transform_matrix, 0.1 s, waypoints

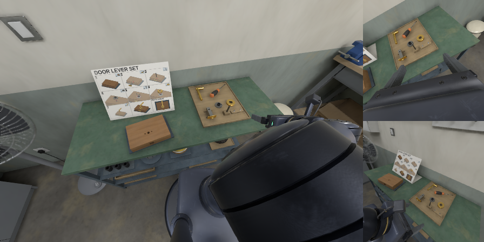R 331 -183 1040, 75 3 -66, 4 -100 0, 100. Camera 12 157 1443, 57 3 -82, 6 -100 0
matrix: 0.664 0.040 0.746 0.331 0.029 -0.999 0.028 -0.183 0.747 0.003 -0.665 1.040; gripper: 0.100

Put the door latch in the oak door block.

matrix: 0.664 0.020 0.748 0.341 0.016 -1.000 0.013 -0.165 0.748 0.004 -0.664 1.028; gripper: 0.070
